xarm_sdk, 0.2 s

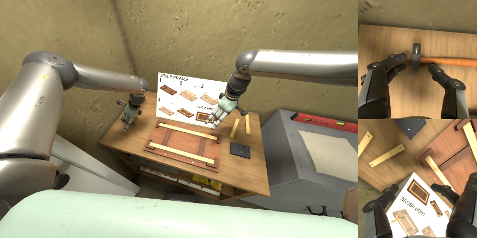R 562 -198 169, 2 0 -100, -67 74 -2, 70, tips 0 -51 145, 23 102 129, 0 37 139, -23 102 129. L 595 369 63, 9 49 -87, 98 -20 -1, 46, tips 0 33 145, 23 -31 147, 0 -31 146, -23 -103 129. Base. Head 5 52. Camera 132 6 675, 61 5 -79, 8 -100 0
right.set_servo_cartesian([561.6, -197.5, 169.3, -179.0, 1.0, -138.0])
right.set_gripper_position(472)
right.move_thumb(0.0, -51.2, 145.2)
right.move_index(23.0, 102.4, 129.4)
right.move_middle(0.0, 36.5, 138.6)
right.move_ring(-23.0, 102.3, 129.5)
left.set_servo_cartesian([595.3, 368.8, 62.6, -179.3, -29.9, 77.8])
left.set_gripper_position(308)
left.move_thumb(0.0, 32.5, 144.9)
left.move_index(23.0, -30.9, 146.5)
left.move_middle(0.0, -30.9, 146.4)
left.move_ring(-23.0, -102.9, 128.9)
base.move(0.0, 0.0, 0.0)
head.move(4.7, 51.6)

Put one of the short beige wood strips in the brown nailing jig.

right.set_servo_cartesian([566.9, -241.0, 167.0, -178.6, 1.2, -147.0])
right.set_gripper_position(361)
right.move_thumb(0.0, -42.1, 140.2)
right.move_index(23.0, 102.0, 129.8)
right.move_middle(0.0, 26.6, 130.6)
right.move_ring(-23.0, 102.7, 129.3)
left.set_servo_cartesian([595.0, 368.4, 63.0, -179.3, -29.9, 77.8])
left.set_gripper_position(311)
left.move_thumb(0.0, 32.9, 145.0)
left.move_index(23.0, -31.2, 146.6)
left.move_middle(0.0, -31.2, 146.5)
left.move_ring(-23.0, -102.8, 129.0)
